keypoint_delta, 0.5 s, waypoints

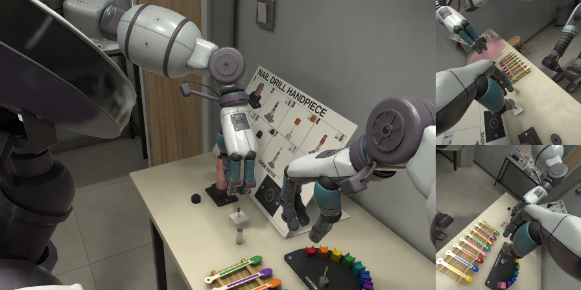R 152 432 474, 1 100 0, -55 0 83, 17, tips 21 39 153, 34 77 155, 9 77 154. L 39 501 687, -3 100 1, -35 -2 94, 19, tips 22 -38 153, 34 -78 154, 9 -78 154. Camera 628, 0 51 86, 100 -1 0

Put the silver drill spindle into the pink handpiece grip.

R500500500503500496498500504t500500500i500501500m500500500 L506520457481501483527500508t500500500i500500500
